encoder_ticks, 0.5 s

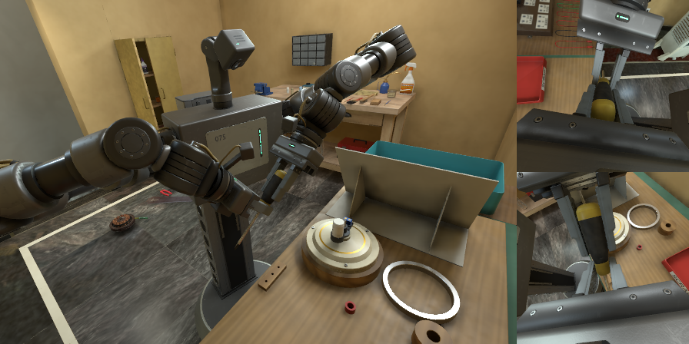R joints 109 50 -81 130 -51 25 -80, 410 -109 304, 0 70 -71, 100 0 0, 23. L joints 127 19 -103 118 -27 15 -62, 411 -80 330, 0 -70 -71, -100 0 0, 29. Torso joints 690. Base. Camera 787 -345 634, -75 46 -48, 56 83 -7
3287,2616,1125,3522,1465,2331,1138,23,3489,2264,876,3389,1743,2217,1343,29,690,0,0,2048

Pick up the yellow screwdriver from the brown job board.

3287,2616,1125,3524,1466,2330,1140,56,3489,2264,876,3389,1743,2217,1343,0,690,0,0,2048
